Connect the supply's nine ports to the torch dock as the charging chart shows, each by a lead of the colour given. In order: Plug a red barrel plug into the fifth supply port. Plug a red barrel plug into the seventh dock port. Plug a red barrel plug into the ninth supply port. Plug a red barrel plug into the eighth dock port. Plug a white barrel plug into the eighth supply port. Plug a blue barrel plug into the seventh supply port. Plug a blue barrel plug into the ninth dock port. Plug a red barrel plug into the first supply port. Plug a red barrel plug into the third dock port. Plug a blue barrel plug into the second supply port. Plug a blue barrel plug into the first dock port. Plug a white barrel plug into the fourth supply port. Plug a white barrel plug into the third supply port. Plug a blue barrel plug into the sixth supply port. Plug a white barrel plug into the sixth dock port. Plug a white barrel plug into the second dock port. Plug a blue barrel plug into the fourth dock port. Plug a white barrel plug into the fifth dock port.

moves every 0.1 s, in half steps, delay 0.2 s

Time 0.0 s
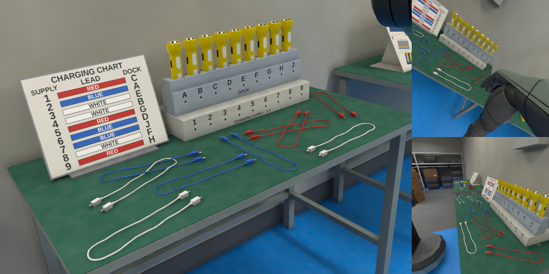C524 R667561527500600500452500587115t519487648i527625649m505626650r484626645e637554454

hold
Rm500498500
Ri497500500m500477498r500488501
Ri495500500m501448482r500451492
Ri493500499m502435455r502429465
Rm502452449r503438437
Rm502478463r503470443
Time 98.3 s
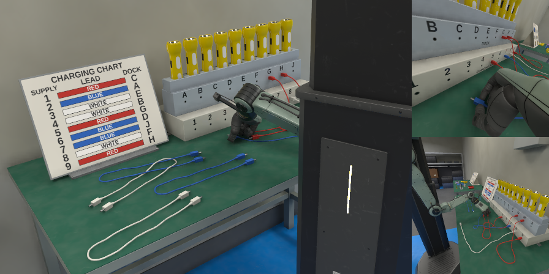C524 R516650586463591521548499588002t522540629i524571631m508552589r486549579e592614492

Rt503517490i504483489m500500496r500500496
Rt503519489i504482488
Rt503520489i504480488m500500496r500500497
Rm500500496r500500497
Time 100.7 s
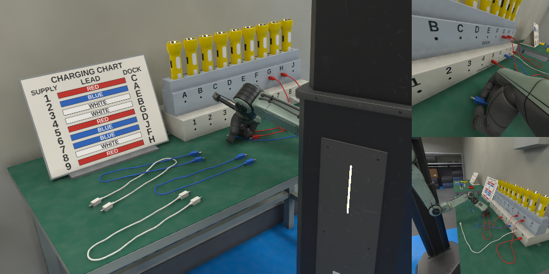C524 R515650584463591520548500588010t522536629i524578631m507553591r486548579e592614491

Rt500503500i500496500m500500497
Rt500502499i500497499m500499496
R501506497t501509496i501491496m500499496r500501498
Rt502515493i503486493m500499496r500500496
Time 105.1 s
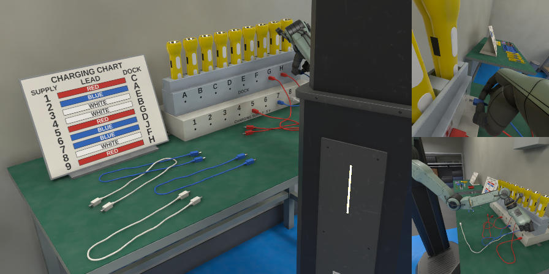C524 R590621669479591537587500550000t522543628i525570631m508554576r486552567e594589547

R498500501m500500501r500500501
R497498503497498499500
R493496504496496499500
R493496504497498499500
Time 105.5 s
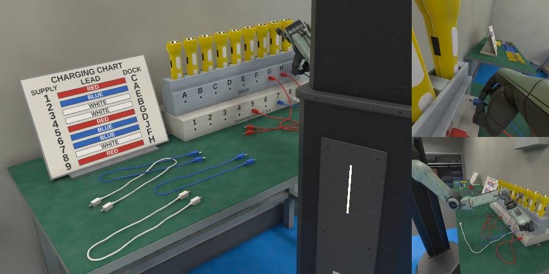C524 R590621669479591537587500550000t522543628i525570631m508554574r486552566e594589547

R496500506
R496500506
R496500506
R496498506
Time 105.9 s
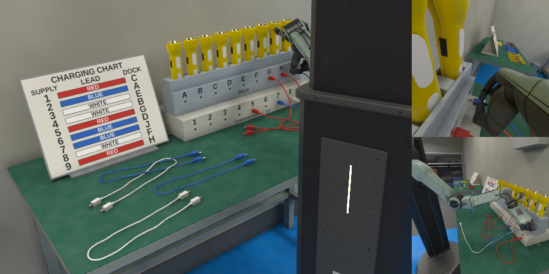C524 R588621670480592535586500551000t523543628i525570631m508554575r486552567e593587548

R496498506
Rt502509496i502489494
R497500503t502511495i502487492
Rt502513494i502485491
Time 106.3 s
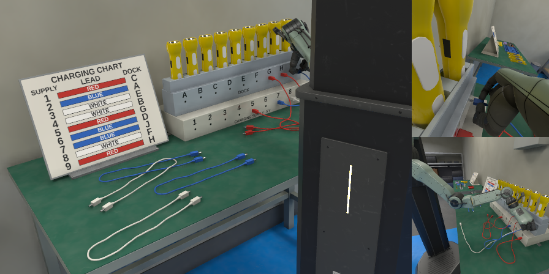C524 R588621671480592535586500551000t522543628i525570630m508554575r486552567e592586549

Rt503515493i503484490
Rt504518492i504482489
R497502503500502500500t504519490i504480487
R490500509503506501500
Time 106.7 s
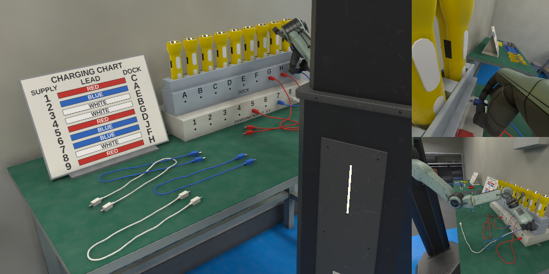C524 R588620671480591535586500551000t522543628i524570630m508554575r486552567e592586550

R485500513503510503500
R483498514i503480487
R485500513
R486500515
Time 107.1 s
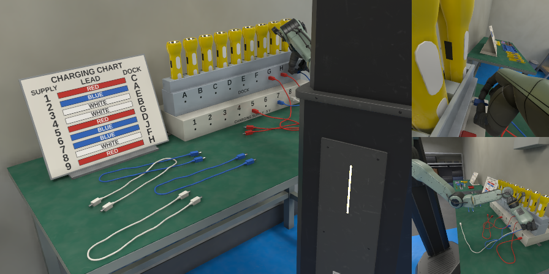C524 R587620672480591537588500547000t520544628i526570631m508554575r486552567e591585551

R488502514
R488500514
R487500513
R489502512
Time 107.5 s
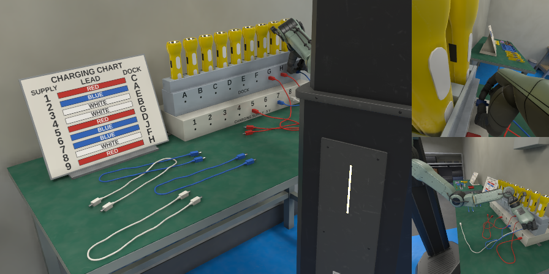C524 R586620674480591537589500546000t519544628i525570631m508554575r486552567e591583552

R492502507t508519490
R497502499
R500502494
R501502496
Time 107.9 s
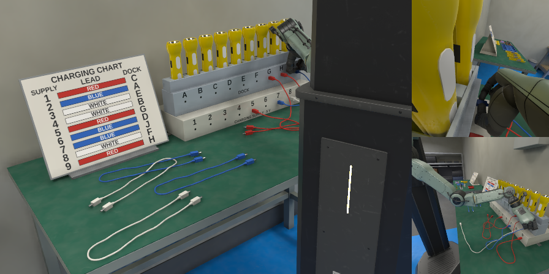C524 R585620674480591537589500546000t519544628i525570631m508554575r486552567e590582553

hold
hold
Rt504513494i502486492
R498502501t501503499i500496499
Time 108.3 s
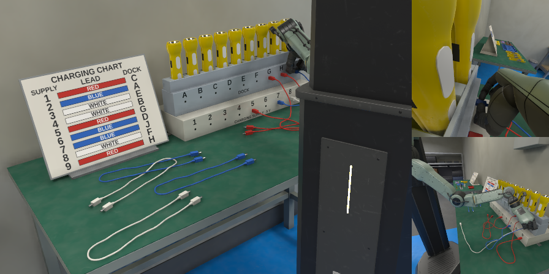C524 R585620674480591537589500547000t521543628i525570631m508554575r486552567e591583552

Rt500499500i500501500
hold
Rt500499500i500501500
R501498497t500499500i500501500
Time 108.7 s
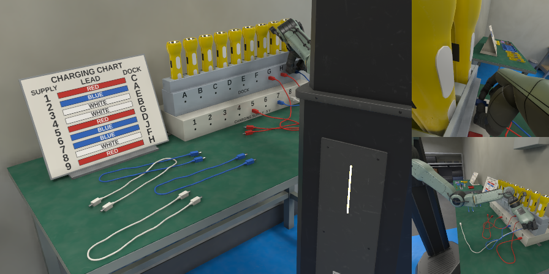C524 R585620674480591537589500546000t521543628i525570631m508554575r486552567e590583552

R511486484t500496500i499504500
R525476467t501492500i499507499m500499505r500498504
R540470447t501493500i498506499m500499507r500499506
R548468434i499503500m500500507r500499506
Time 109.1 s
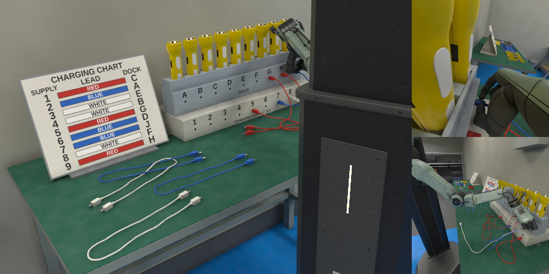C524 R586619673480591537589500546003t521541628i525573631m508554575r486552567e591585551

R557470424m500500507r500499507
R567476415m500500507
R571486408m500499506r500498505
R574494404
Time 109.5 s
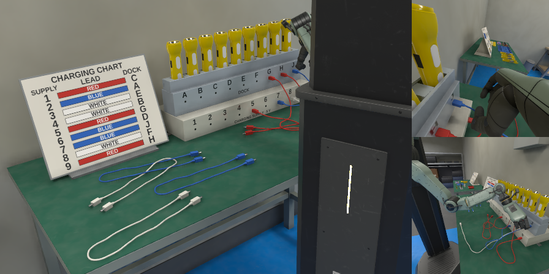C524 R594613661480590538589500546012t522534628i524578630m508554582r486551573e596594541

R576502404r500499502
R578508403
R576512404
R576516404m500500501
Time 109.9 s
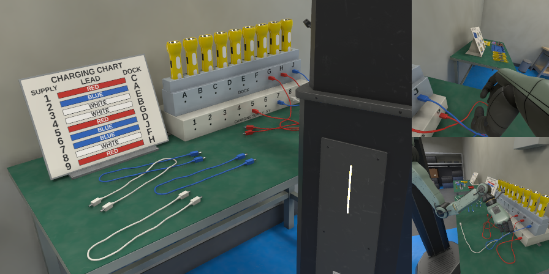C524 R612611638480590538589500546012t522534628i524578631m508553589r486549579e604605525

R577520406
R575520408
R568520417
R557520429
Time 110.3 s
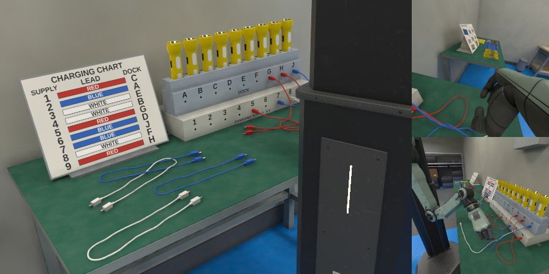C524 R629614617480590538588500547012t522534628i524578631m508553590r486548579e609612506

R543516446
R530510463
R516506478
R506502492
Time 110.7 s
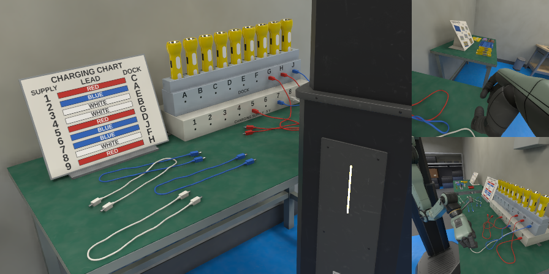C524 R641618601480590538588500547012t522534628i524578631m508553590r486548579e610615491

R502502499
hold
hold
B497500499
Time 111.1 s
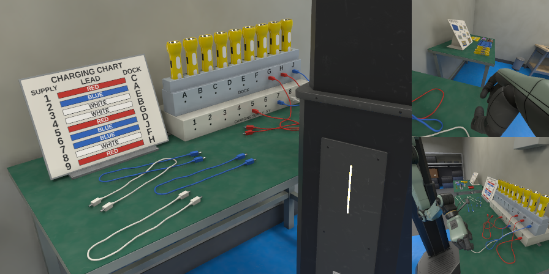C524 R644619598480591537589500547012t522534628i524578631m508553590r486548579e610615489

B489500496
B479500491
B469500487
B461501484
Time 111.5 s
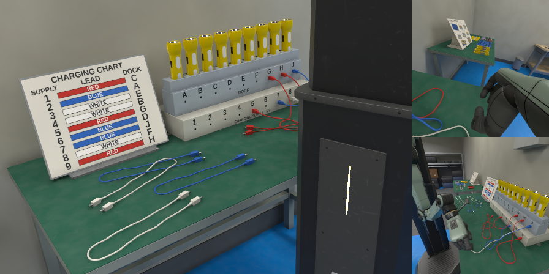C524 R643619597480591537589501546012t522534628i524578631m508553590r486548579e609615487

B454501481
B448501480
B444501478
R499498498 B442501476
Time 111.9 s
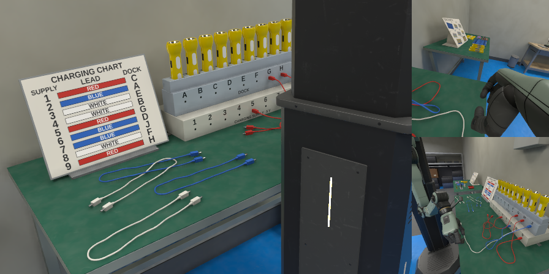C524 R639619584482591538591500542012t522534628i524578631m508553590r486548579e599615475

B442501476
B445501478
B450501479
B456501482
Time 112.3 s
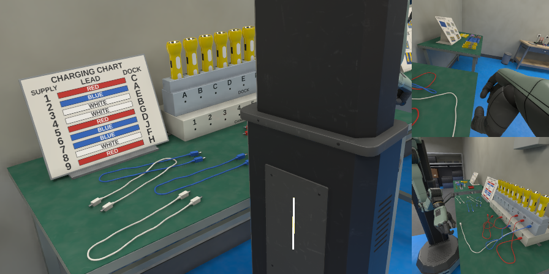C524 R629619559485591540594500535012t522534628i524578631m508553590r486548579e582615456

R501502502 B463501485
B472500490
B482500494
B492500497
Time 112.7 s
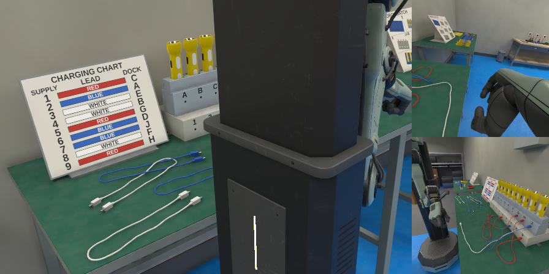C524 R621619542487591540596500529012t522534628i524578631m508553590r486548579e568615442

R503502503 B498500500
B501500505
B501500510
B500500515
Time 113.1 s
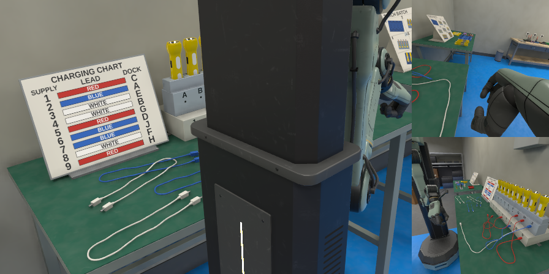C524 R618619539488591540596500529012t522534628i524578631m508553590r486548579e564615438

B500500519
B500500523
B500500526
R499500503 B500500530
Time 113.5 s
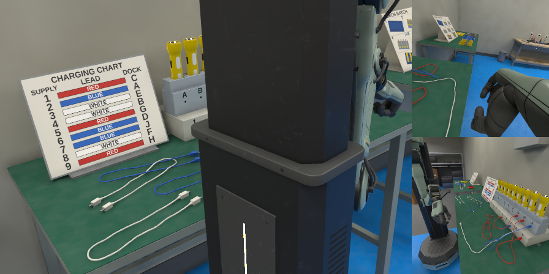C524 R613619542486591540595500533012t522534628i524578631m508553590r486548579e564615439

R498500501 B500500534
B500500538
B500500541
R500500500 B500500545
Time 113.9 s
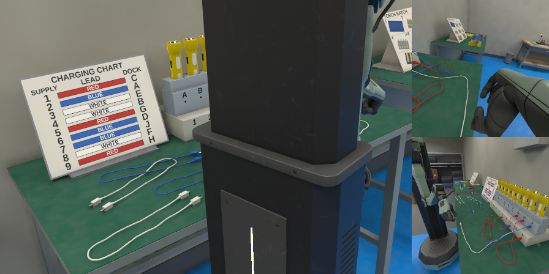C524 R601619548482591538591500541012t522534628i524578631m508553590r486548579e562615441

B500500548
R498500501 B500500551
B500500554
B500500556
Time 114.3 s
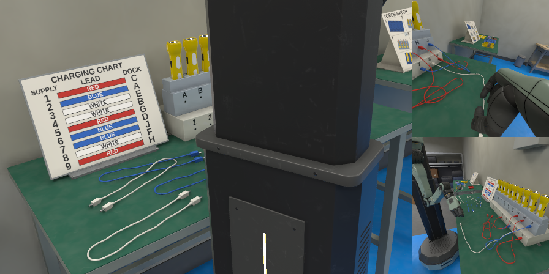C524 R583619555477591536585500553012t522534628i524578631m508553590r486548579e558615443

B500500558
B500500561
B500500564
B500500565
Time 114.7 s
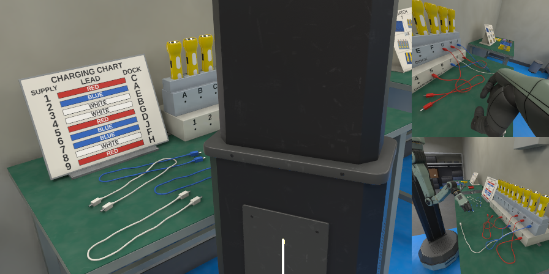C524 R558619559472591531574500567012t522534628i524578631m508553590r486548579e553615445

B500500566
B500500567
B500500569
B500500570
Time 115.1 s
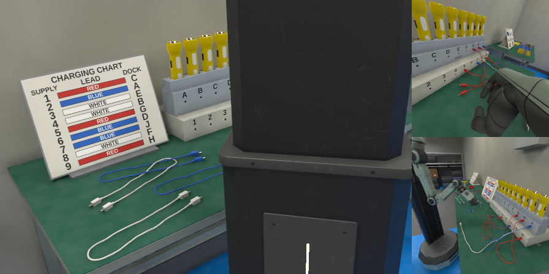C524 R530619559466591525559500580012t522534628i524578631m508553590r486548579e548615447

B500500570
B500500570
B500500570
B500500570
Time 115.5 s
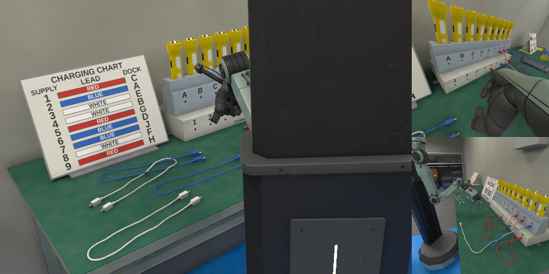C524 R500619553461591517541500591012t522534628i524578631m508553590r486548579e541615447

B500500570
B500500569
B500500568
B500500567
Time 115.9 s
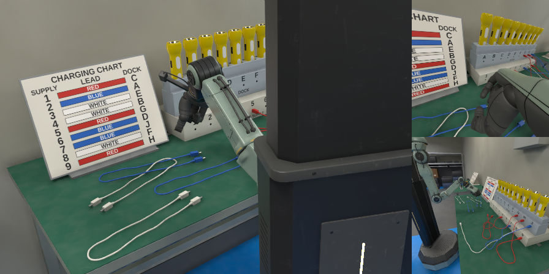C524 R475619542459591509523500597012t522534628i524578631m508553590r486548579e535615445

B500500565
B500500563
B500500561
B500500559
